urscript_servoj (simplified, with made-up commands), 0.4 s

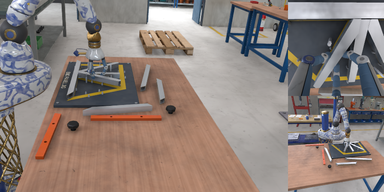R joints 49 26 18 129 -14 24 -30, 367 -186 52, 6 1 -100, 98 17 6, 32, tips 0 -22 146, 22 13 148, -20 14 147. Torso joints 576. Base. Camera -687 -1162 604, 76 49 -42, 56 -82 6
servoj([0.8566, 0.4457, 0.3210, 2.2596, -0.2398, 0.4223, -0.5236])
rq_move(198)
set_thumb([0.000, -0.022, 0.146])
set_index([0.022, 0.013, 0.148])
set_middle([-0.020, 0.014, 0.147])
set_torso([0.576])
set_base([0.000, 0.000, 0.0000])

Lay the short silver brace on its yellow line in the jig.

servoj([0.8385, 0.4695, 0.3025, 2.2607, -0.2554, 0.3952, -0.5095])
rq_move(224)
set_thumb([0.000, 0.000, 0.135])
set_index([0.008, -0.002, 0.140])
set_middle([-0.008, 0.000, 0.140])
set_base([0.000, 0.000, -0.0001])
